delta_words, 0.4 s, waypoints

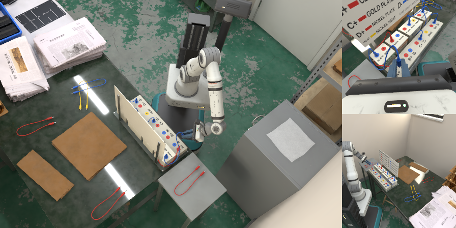R 255 1709 830, -73 68 7, 11 1 99, 11. Base. Camera 1888, 9 87 49, 99 -10 0

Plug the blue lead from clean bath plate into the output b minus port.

R left 83 down 45 away 63 tipaway 2 ccw 4 tipleft 16 close 11 B500500500
